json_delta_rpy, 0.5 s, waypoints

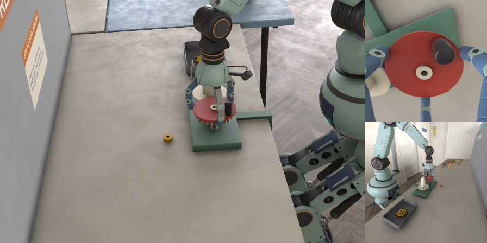R 394 189 90, 1 0 -100, 76 64 1, 108, tips 0 -66 148, 53 29 147, -53 29 147. Base. Camera 505 1533 1004, -2 -82 -58, -100 5 -5

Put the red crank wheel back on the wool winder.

{"arm": {"position": {"x": 1.3, "y": 1.4, "z": -7.7}, "rotation": {"roll": 0.0, "pitch": 0.0, "yaw": -0.5}, "grip": 0.66, "thumb": {"thumb_x": 0.0, "thumb_y": 11.9, "thumb_z": 1.0}, "index": {"index_x": -18.7, "index_y": -9.6, "index_z": -0.2}, "middle": {"middle_x": 18.5, "middle_y": -9.3, "middle_z": -0.2}}}
